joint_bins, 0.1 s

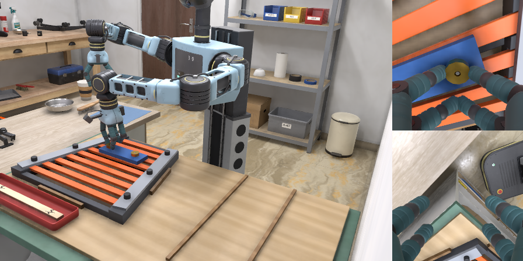R joints 112 64 -93 119 -74 100 75, 400 -241 198, 0 0 -100, -94 34 0, 60, tips 19 -38 131, 19 38 131, -19 37 131, -19 -38 131. L joints 87 30 -88 89 -88 93 -29, 483 100 72, -10 0 -99, 4 -100 0, 19, tips 19 18 130, 19 -18 131, -19 -4 125, -19 5 125. Torso joints 659. Base. Camera 914 1172 587, -54 -75 -38, -82 57 4

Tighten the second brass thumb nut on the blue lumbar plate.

128 128 128 128 128 128 128 137 128 128 128 128 128 128 128 128 128 128 128 128 129 128 127 127 126 128 85 10 128 128 128 128 128 127 128 128 128 128 128 128 128 128 128 128
